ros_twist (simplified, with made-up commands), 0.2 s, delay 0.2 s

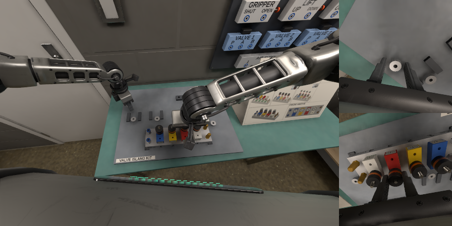R 314 -44 920, 20 2 -98, -15 99 0, 30. L 452 241 847, 0 0 -100, -78 -63 0, 41. Base. Head 4 57. Camera 110 5 1329, 54 4 -84, 7 -100 0

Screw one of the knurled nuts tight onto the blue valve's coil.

right_twist: {linear: {x: 0.001, y: -0.001, z: -0.009}, angular: {x: 0.00, y: 0.00, z: 0.00}}
right_gripper: {position: 0.020}
left_twist: {linear: {x: 0.000, y: 0.000, z: 0.000}, angular: {x: 0.00, y: 0.00, z: 0.00}}
left_gripper: {position: 0.001}
cmd_vel: {linear: {x: 0.000, y: 0.000}, angular: {z: 0.00}}
head: {pan: 0.00, tilt: 0.00}
